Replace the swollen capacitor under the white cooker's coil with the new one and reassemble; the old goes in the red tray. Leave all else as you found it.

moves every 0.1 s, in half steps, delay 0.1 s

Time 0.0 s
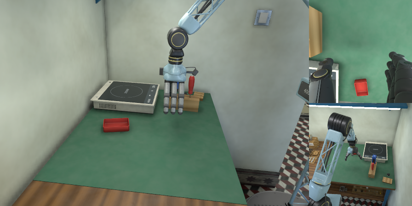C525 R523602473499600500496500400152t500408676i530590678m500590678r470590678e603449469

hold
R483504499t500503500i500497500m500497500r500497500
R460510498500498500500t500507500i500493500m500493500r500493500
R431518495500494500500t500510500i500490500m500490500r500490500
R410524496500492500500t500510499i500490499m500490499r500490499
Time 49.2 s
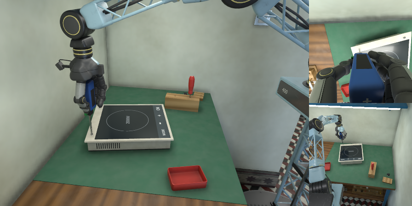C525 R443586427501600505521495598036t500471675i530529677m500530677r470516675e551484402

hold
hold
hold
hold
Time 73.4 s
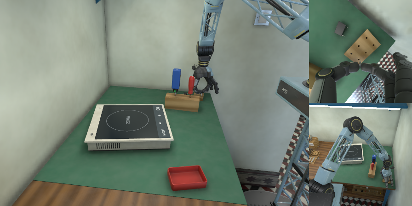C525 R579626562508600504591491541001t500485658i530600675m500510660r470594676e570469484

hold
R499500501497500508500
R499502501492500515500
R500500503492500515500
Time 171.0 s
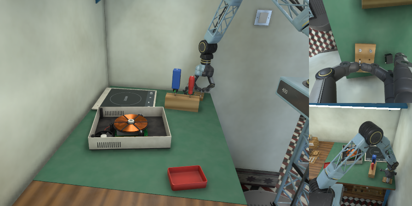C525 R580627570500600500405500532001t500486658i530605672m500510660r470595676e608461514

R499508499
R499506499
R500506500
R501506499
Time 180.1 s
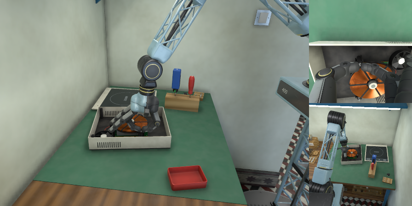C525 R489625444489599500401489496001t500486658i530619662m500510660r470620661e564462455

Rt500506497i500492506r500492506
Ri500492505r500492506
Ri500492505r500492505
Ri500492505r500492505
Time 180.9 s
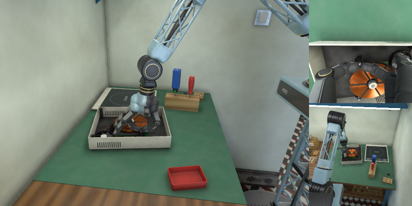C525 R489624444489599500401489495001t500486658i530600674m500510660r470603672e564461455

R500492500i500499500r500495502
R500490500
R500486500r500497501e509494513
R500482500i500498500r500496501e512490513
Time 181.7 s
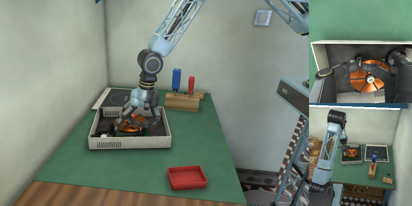C525 R488617446489599500401489495001t500485658i530595676m500510660r470595676e568458458

R465432569499498499500e529486547
R459422580
R457422584500498500500
R460422584500496500500
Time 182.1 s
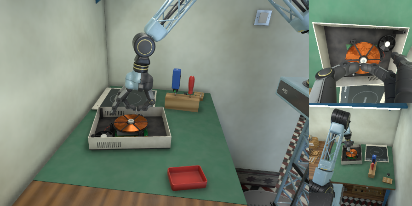C525 R479600463489599499401489494001t500485658i530594676m500510660r470594676e574455468

R463422584
R471428593500498500500
R486436601500498500500
R509450608500498500500
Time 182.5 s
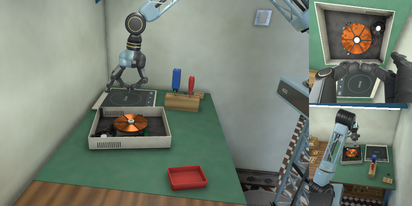C525 R473586481489599499401489492001t500485658i530594676m500510660r470594676e579454477

R530464611500498500500e540494553
R547480609500498500500
R560492608500498500500
R565500603
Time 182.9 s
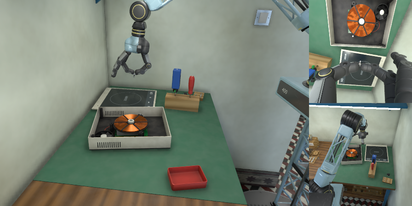C525 R481579505489599498401489490001t500485658i530594676m500510660r470594676e589452488

R567502601501498499500
R567502601
R567500601499498499500
R565500603499498499500
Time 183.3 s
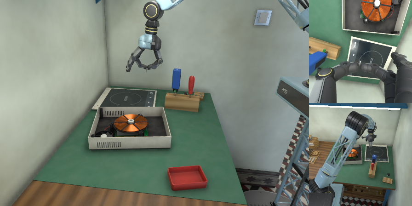C525 R496579527490599499401490489001t500485658i530594676m500510660r470594676e599451497

R567500604501498499500e546506548
R567500601501498499500e547508546
R568500603500498500500
R570508599500498500500
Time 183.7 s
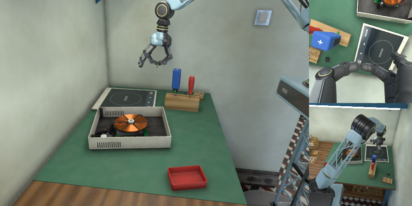C525 R510579550490599498401490487001t500485658i530594676m500510660r470594676e609453507

R574514594
R582526582501498499500
R589542566501496499500
R593560543500496500500
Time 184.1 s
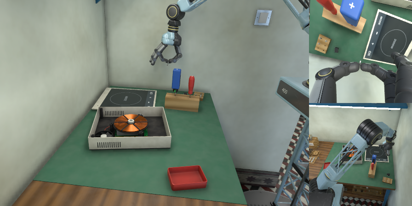C525 R530585570490600498402490485001t500485658i530594676m500510660r470594676e618456515

R592572522t500507496m500491496
R592580506500498500500
R589582498
R588582493501498499500e534514526
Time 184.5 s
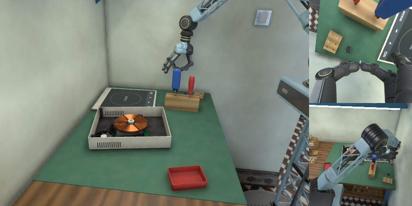C525 R548600573490599498402490483001t500486658i530594676m500510661r470594676e626458520

R590584492e534518529
R584580494499498499500e528522528
R574572495
R553560496500498500500
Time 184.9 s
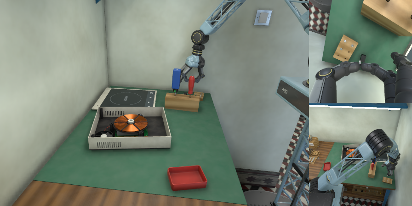C525 R566618572491600498402491482001t500486658i530594676m500510661r470594676e633462527

R531550496
R513532499
hold
hold
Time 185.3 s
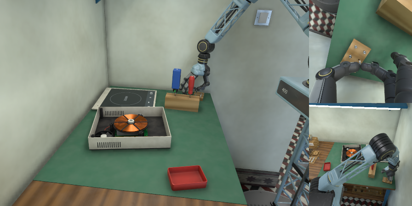C525 R573627572491600498402490481001t500486658i530594676m500510661r470594676e633466529

R500498500
hold
R500502500503500497500
R501504501507498496500
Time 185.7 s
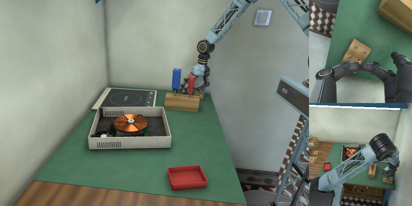C525 R573627572491600498402491481001t500486658i530594676m500510661r470594676e632465529

R500506500507498496500
R500508500504500496500
R501508501
R500506500
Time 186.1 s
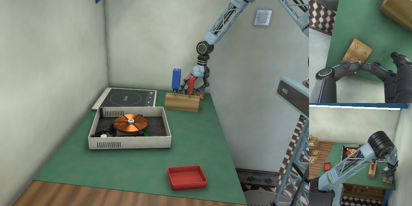C525 R573629572494600502402494480001t500486658i530594676m500510661r470594676e628465527

R501504499
R499504499
R499506499
R500506500
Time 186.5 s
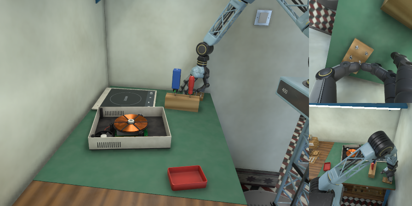C525 R573630572494600502402495480001t500486658i530594676m500510661r470594676e627466528

R501504499
R500504500
hold
hold
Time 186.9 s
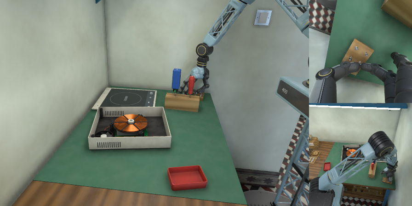C525 R573631572494600502402495480001t500486658i530594676m500510661r470594676e627466528

Rm500490494
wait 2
Rt500503498m500495497
Rt500501500m500499500
Rt500499500m500501500
hold
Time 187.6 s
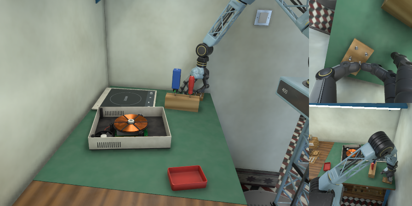C525 R573631572494600502402495480001t500486658i530594676m500510661r470594676e627466528

Rt500498500m500502500
Rt500496500i500510495m500504500r500510495
Rt500494500i500517491m500507500r500517491
Rt500496499i500517491m500506499r500519488
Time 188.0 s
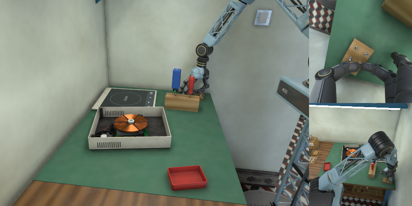C525 R573631572494600502402495480006t500483658i530599674m500513661r470599674e627466528

Ri500516489r500516489
Ri500514489r500514490
Ri500511491r500510492
Ri500507494r500506495
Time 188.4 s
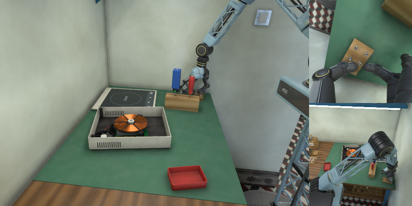C525 R573631572494600502402495480014t500480657i530619661m500518660r470621660e627466528

Ri500504497
hold
R499488499497500503500r500501499
R497466500494500505500
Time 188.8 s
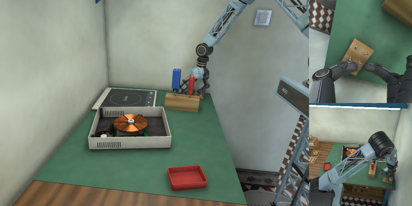C525 R573631572494600502402494480015t500480657i530625657m500518660r470624657e628466528

R484452501494500505500
R459454496
R430458494
R408450494
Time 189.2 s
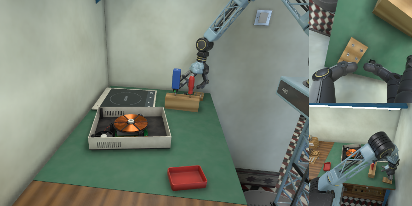C525 R564620571491600499402491480015t500480657i530625657m500518660r470624657e629463526

R397442493
R394442493501500501500
R393444492
R396442492501500501500e457502482
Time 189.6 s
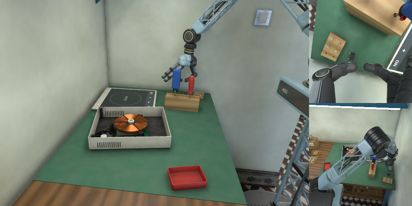C525 R541608570490600499402490481015t500480657i530625657m500518660r470624657e619462521

R396442492e457506482
R394442493e451510482
R394442493501500501500e449512482
R394442493e449514482
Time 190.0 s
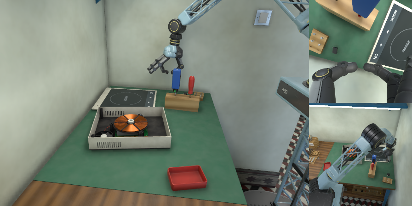C525 R521597569490600499402490480015t500480657i530625657m500518660r470624657e608464517

R396444486503500500500e447518480
R395450476503498500500
R403466455503498503500
R421486431503500503500
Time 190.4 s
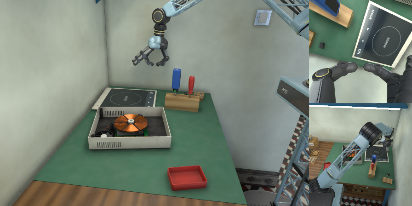C525 R498585564490599500403490480015t500480657i530625657m500518660r470624657e596468512

R447510411
R470530398
R489544392503498503500
R497548389
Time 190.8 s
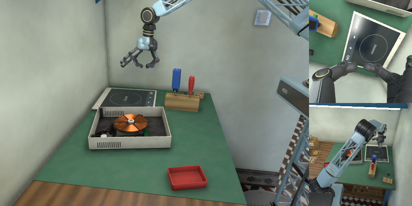C525 R487589544489599502403490480015t500480657i530625657m500518660r470624657e589464503

R499550388
R497550389
R499552391501500499500e472492458
R500550390
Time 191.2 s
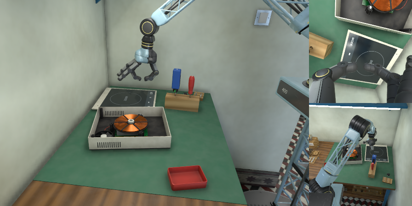C525 R487601517488599503403489479015t500480657i530625657m500518660r470624657e584461494

R497550389501498501500
R499550391
R498548397
R499542406
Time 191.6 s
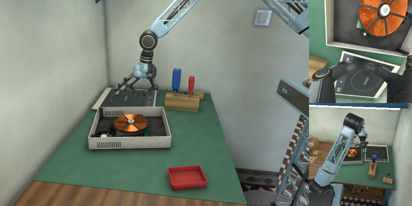C525 R486612494488599504403489478015t500480657i530625657m500518660r470624657e576461482

R500534425501500501500
R500524446
R499514469
R501506489
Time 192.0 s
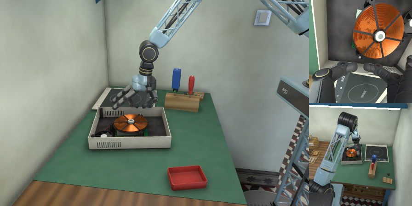C525 R486618481487599505403488478015t500480657i530625657m500518660r470624657e571462474

hold
hold
hold
R498516504
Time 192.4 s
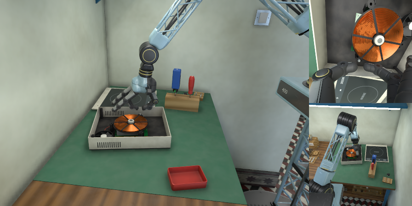C525 R486618481487599504403488478015t500480657i530625657m500518660r470624657e571462474

R498532507499498499500
R498534504
R499522501500500500500
R501510499
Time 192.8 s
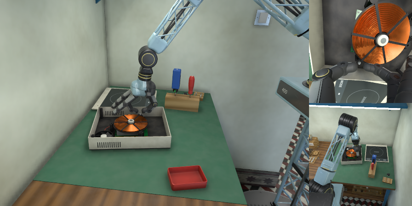C525 R486624482488599504403489478015t500480657i530625657m500518660r470624657e568466476

hold
hold
hold
Rt500501501m500498500
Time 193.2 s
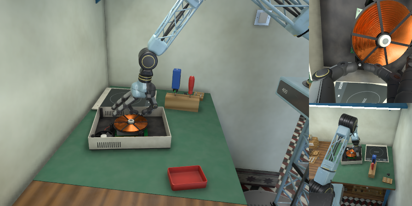C525 R486625482488599504403489478014t500480658i530625657m500518660r470624657e568466475

Rt500505501m500495500
Rt500505500
Rt500505500m500495500
Rt500504500m500495500
Rt500504500m500495500
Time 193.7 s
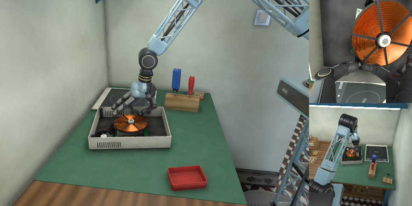C525 R486625482488599504403489478005t500485658i530625657m500513660r470624657e568466475

Rt500499500m500495500
Rt500500499i500499501m500498499r500499501
Rt500503497i500495505m500495496r500496504
Rt500506496i500493506m500493494r500493506
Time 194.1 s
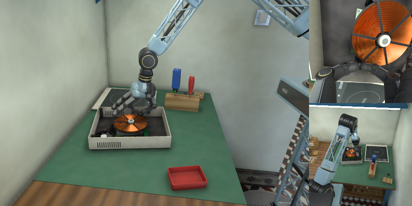C525 R486625482488599504403489478001t500485658i530624657m500509661r470624657e568466475

Ri500493506r500492506
Rt500507497i500492506m500491495r500492506
Ri500492506r500492506
Ri500492506r500492505
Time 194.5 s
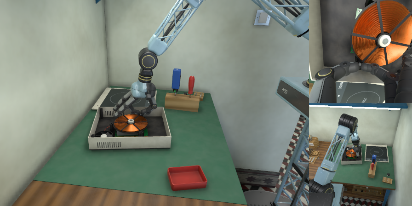C525 R486625482488599504403489478001t500486658i530615665m500510660r470615664e568466475

Ri500492505r500492505
Ri500492505r500492505
Rr500492505
R500498500i500493504r500492505
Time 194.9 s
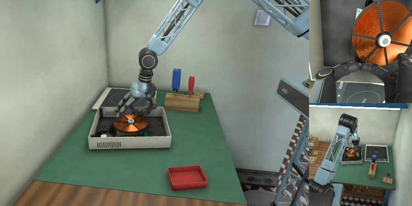C525 R486625482488599504403489478001t500486658i530608670m500510660r470605671e568466476

Rt500506496r500492504
R500496500
R500494500i500494503r500496502
R500492500
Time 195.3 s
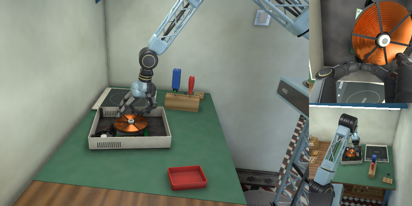C525 R486624482487599504403489478001t500486658i530603672m500510661r470597675e568465476

R500488500i500495502m500490494r500498501
R500484500i500495502
R500480500
R501478504i500497501
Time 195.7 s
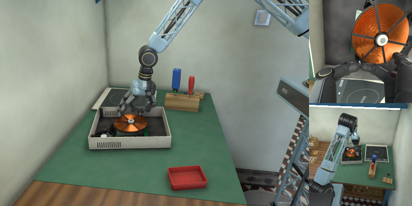C525 R486621482488599504403489478001t500486658i530597675m500510660r470595676e570463475

R506474524500502500500
R513470550500504500500
R520462573500506500500e537484542
R524452589500506500500
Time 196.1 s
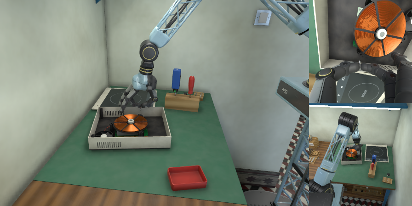C525 R488615489488599504403489480001t500486658i530595676m500510661r470595676e575460480

R525446599499506499500
R526446600500506497500
R526448600501508499500
R526448600500508500500
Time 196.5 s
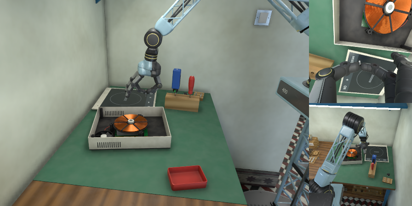C525 R493604510489599505402490484001t500486658i530595676m500510660r470595676e586456489

R527448602500508500500
R527448602500506500500
R526446600500506500500
R530450599501508499500e538498536
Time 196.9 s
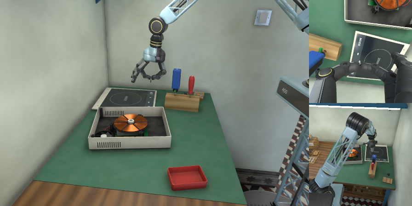C525 R500590535489599506401489490001t500486658i530595676m500510660r470595676e595454497

R542462600501508499500e539500535
R554474596500508500500
R572494583500510500500
R587514567501510499500
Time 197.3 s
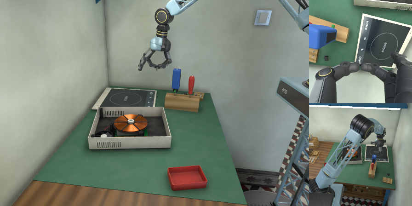C525 R510584554489599506401490496001t500486658i530595676m500510660r470595676e604453504

R595536549500508497500
R599548535500508500500
R598556528500506500500
R599556524500506500500
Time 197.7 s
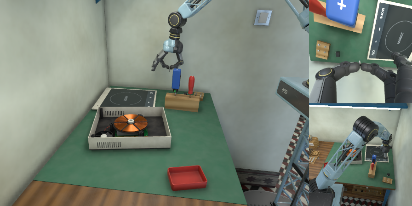C525 R531593564490599507401490502001t500486658i530595676m500510660r470595676e613452508

R599556524501508499500
R601554525501508499500
R598554525499506499500e539510532
R599556526499506499500e541514536
